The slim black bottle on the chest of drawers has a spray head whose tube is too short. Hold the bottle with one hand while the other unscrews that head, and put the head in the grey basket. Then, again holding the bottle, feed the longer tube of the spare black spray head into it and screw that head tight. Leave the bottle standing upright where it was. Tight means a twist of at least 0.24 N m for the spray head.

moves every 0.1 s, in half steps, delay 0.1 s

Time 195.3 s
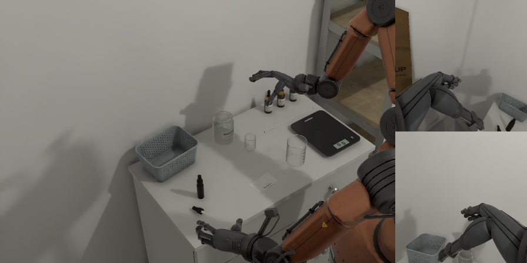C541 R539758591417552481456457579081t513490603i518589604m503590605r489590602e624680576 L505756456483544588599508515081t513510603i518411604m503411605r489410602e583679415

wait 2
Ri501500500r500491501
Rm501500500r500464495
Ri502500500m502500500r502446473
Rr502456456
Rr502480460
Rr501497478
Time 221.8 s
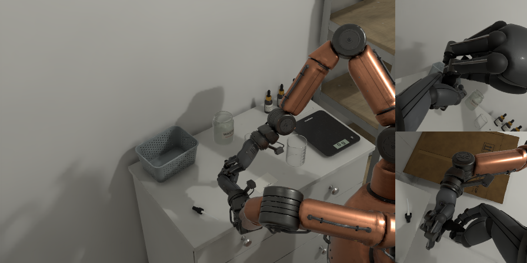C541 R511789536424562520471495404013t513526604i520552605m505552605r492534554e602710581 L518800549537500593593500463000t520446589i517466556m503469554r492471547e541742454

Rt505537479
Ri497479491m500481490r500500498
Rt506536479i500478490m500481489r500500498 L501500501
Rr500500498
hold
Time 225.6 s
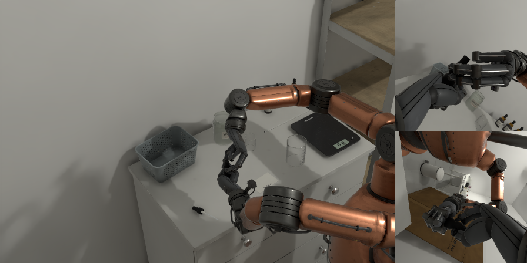C541 R511789538443556440569492428010t514529603i520554606m505550606r492536546e591772596 L518800549536500593593500464000t520446589i517466556m502470553r492471548e541742454

R500498500497458503500
R500498500497462503500t498532482i496475488m499481487
R500498503499476501500t502533482i496474488m499485491
hold
R504496504t504532482i496475488m499489493
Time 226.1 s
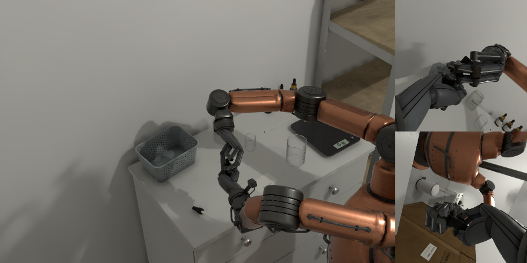C541 R510789537459554427585493447002t509532602i519551605m504542602r492536546e581771588 L519799550537501593593501463000t520446589i517466556m502470552r492471548e541742455

Rt504533482i496474487m499488493
Rt503526487i497480491m499491495
Rt501509497i499493498m499497498
Rt501498500i499502500m498501500
Rt501497500i499504500m498503500
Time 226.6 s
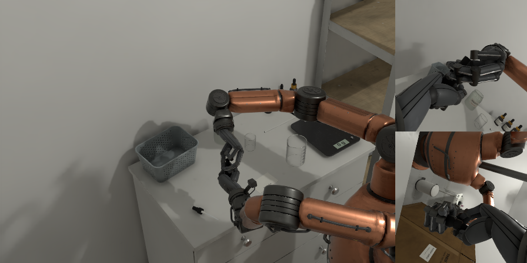C541 R511789537459554427585493447004t509530603i520551606m506543603r492536546e581771588 L519800550537501593593501463000t520446589i517466556m502470552r492471548e541742455

Rt500496500i499505500m499505500
Rt502488501i500512500m500516501r500499504
Rt503486501i500510500m500519501r500499505
Rt503490501i500505500m500518501r500500506
Rt502497501m500506501r500499505
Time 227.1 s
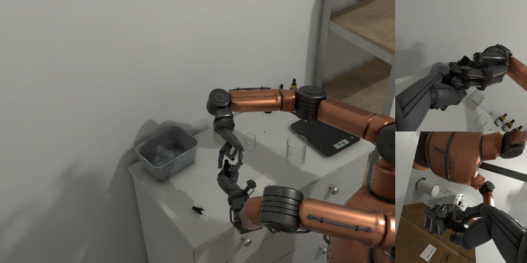C541 R511789538459554427585493447034t512517604i520563606m505563604r492535551e581770588 L518800549537500593593500463000t520446589i517466556m502470552r492471547e541742454

Ri500498500m501499501r500499504
hold
Rm500497500
hold
Rm500499500
hold
R501500499501502499500
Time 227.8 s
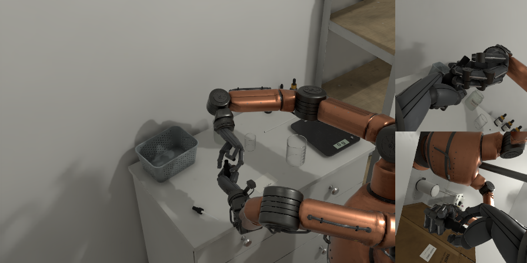C541 R511789538459554427585493448032t512517605i520561606m505561605r492534555e581770588 L518800549537500593593500463000t520446589i517466556m502470552r492471547e541742454

R501498499505514494500
R501494496511526488500
R503494494514530485500e529490525
R503494494514532485500
R501494496512532487500
